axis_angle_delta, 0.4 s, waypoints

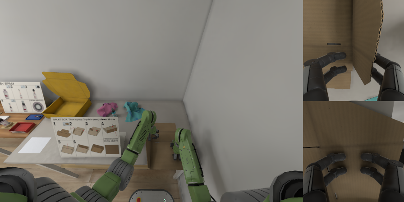R 382 -170 0, 1 0 -100, -100 4 -1, 31, tips 19 -24 131, 18 24 130, -18 24 130, -18 -24 131. L 485 16 26, -1 -2 -100, 1 100 -2, 32, tips 18 24 131, 18 -24 131, -18 -24 131, -18 24 131. Base. Camera 111 2 778, 72 1 -70, 1 -100 0

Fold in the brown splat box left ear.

right position: -0.2 -0.1 -1.2; rotation: -0.33 0.94 -0.11 0.3; gripper: 4.1; thumb: -0.1 -0.3 0.1; index: 0.0 0.7 0.5; middle: 0.0 0.6 0.4; ring: 0.0 -0.5 0.3
left position: 2.8 -2.8 -0.9; rotation: 0.27 -0.14 -0.95 4.2; thumb: 0.0 0.1 0.0; index: 0.0 0.1 0.0; middle: 0.0 0.1 0.0; ring: 0.0 0.0 0.0
base: 0.0 0.0 0.0
